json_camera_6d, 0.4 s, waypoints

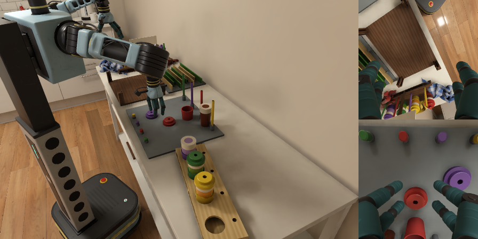R -110 -44 1179, 4 84 55, -42 -48 77, 46, tips 19 -31 131, 19 31 131, -19 31 131, -19 -31 131. L -393 -467 1388, 5 80 59, -100 -1 9, 112, tips 19 66 131, 19 -66 131, -19 -66 131, -19 66 131. Base. Camera 707, -5 -83 -55
{"right": {"position": [-0.110, -0.044, 1.179], "rotation": [-0.908, 0.263, -0.326, -0.416, -0.483, 0.770], "gripper": 0.046, "thumb": [0.019, -0.031, 0.131], "index": [0.019, 0.031, 0.131], "middle": [-0.019, 0.031, 0.131], "ring": [-0.019, -0.031, 0.131]}, "left": {"position": [-0.393, -0.467, 1.388], "rotation": [-0.076, 0.594, -0.801, -0.996, -0.007, 0.089], "gripper": 0.112, "thumb": [0.019, 0.066, 0.131], "index": [0.019, -0.066, 0.131], "middle": [-0.019, -0.066, 0.131], "ring": [-0.019, 0.066, 0.131]}, "base": [0.000, 0.000, 0.000]}

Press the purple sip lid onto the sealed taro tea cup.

{"right": {"position": [-0.149, -0.065, 1.271], "rotation": [-0.907, 0.265, -0.326, -0.418, -0.489, 0.766], "gripper": 0.045, "thumb": [0.019, -0.031, 0.131], "index": [0.019, 0.031, 0.131], "middle": [-0.019, 0.031, 0.131], "ring": [-0.019, -0.032, 0.131]}, "left": {"position": [-0.393, -0.467, 1.389], "rotation": [-0.076, 0.593, -0.802, -0.996, -0.006, 0.090], "gripper": 0.112, "thumb": [0.019, 0.066, 0.131], "index": [0.019, -0.066, 0.131], "middle": [-0.019, -0.066, 0.131], "ring": [-0.019, 0.066, 0.131]}, "base": [0.000, 0.000, 0.000]}
